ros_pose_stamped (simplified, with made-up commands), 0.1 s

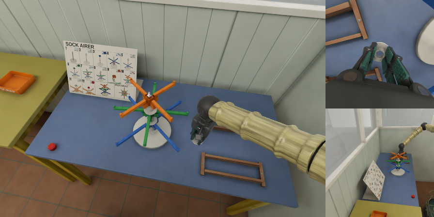R 676 -375 826, 0 0 -100, 44 90 0, 25. Camera 273 -302 1552, 58 14 -80, 25 -97 1
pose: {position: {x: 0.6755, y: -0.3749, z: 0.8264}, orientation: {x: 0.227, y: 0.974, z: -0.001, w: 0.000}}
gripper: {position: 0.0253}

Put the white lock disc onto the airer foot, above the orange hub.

pose: {position: {x: 0.6861, y: -0.3756, z: 0.8798}, orientation: {x: 0.236, y: 0.972, z: -0.001, w: 0.000}}
gripper: {position: 0.0000}
